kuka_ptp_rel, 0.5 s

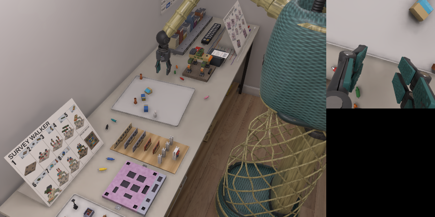R joints 109 31 33 94 -70 -45 -41, 773 -243 117, -1 0 -100, 100 -4 -1, 56. Torso joints 797. Base. Camera 291 1290 1188, 23 -72 -66, -95 -30 1

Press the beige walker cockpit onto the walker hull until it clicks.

PTP_REL {A1 -6.47, A2 -12.19, A3 0.44, A4 -12.05, A5 8.11, A6 1.55, A7 32.30}
GRIP(52.6)
SET_torso({t1 0.8})
